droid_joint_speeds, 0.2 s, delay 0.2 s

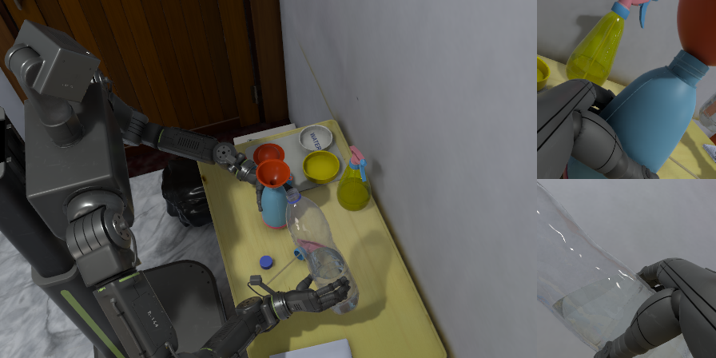R joints 18 59 -67 100 98 69 20, 510 -285 868, 87 48 -2, 42 -75 51, 76, tips 13 -3 105, 17 87 104, 3 86 106, -11 85 103, -25 86 87. L joints 4 25 -35 96 91 -20 10, 454 -2 782, -2 -96 -26, -100 2 0, 70, tips 13 3 105, 17 -79 106, 3 -79 105, -11 -80 103, -23 -78 91. Torso joints 693. Base. Camera 316 -849 2083, 9 58 -81, 96 -26 -8

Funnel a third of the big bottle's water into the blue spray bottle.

[0.01, -0.11, 0.11, -0.12, -0.29, -0.05, -0.29, 0.24, -0.006, 0.003, -0.004, 0.002, 0.010, -0.003, -0.004, 0.006, -0.003, 0.000, 0.000, 0.000, 0.000, 0.000, 0.000, 0.01, 0.01, 0.00, 0.01, -0.02, 0.00, 0.04, 0.32, 0.000, 0.000, 0.000, 0.000, 0.000, 0.000, 0.000, 0.000, 0.000, 0.000, 0.000, 0.000, 0.000, 0.000, 0.000, -0.004, 0.000, 0.000, 0.00]
